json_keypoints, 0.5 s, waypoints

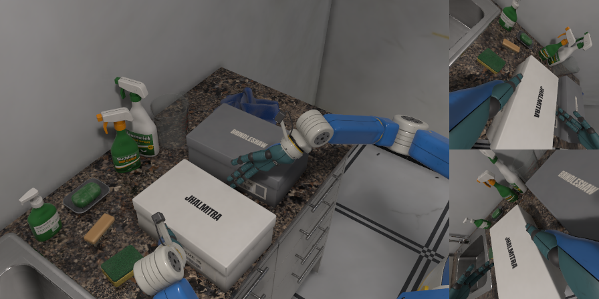R 603 25 1097, 8 97 -22, 64 -22 -74, 27, tips 55 104 74, 26 141 100, 4 151 105. L 612 197 1097, -10 -97 -21, -67 -10 74, 27, tips 56 -104 74, 26 -140 102, 4 -153 102. Base. Camera 166 702 1972, 43 -59 -69, -81 -59 0
{"right": {"points": [593.9, -91.7, 1124.2, 588.2, 30.1, 1114.8, 618.4, 19.6, 1079.9], "thumb": [55.2, 103.5, 74.3], "index": [26.2, 140.8, 100.4], "middle": [4.0, 150.8, 105.4]}, "left": {"points": [623.5, 313.4, 1123.1, 596.1, 194.5, 1114.9, 627.7, 199.0, 1080.0], "thumb": [55.9, -104.0, 74.2], "index": [26.2, -139.7, 101.6], "middle": [3.8, -152.9, 101.6]}, "base": [0.0, 0.0, 0.000]}

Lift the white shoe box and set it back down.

{"right": {"points": [594.0, -96.6, 1069.1, 583.7, 25.0, 1060.7, 615.3, 16.0, 1026.5], "thumb": [55.2, 103.5, 74.2], "index": [26.9, 143.2, 97.2], "middle": [4.1, 153.8, 101.2]}, "left": {"points": [619.4, 306.0, 1068.0, 592.5, 186.9, 1060.6, 625.2, 191.2, 1026.1], "thumb": [56.4, -103.5, 74.1], "index": [26.9, -142.3, 98.1], "middle": [3.9, -152.9, 101.5]}, "base": [0.2, 0.1, 0.000]}
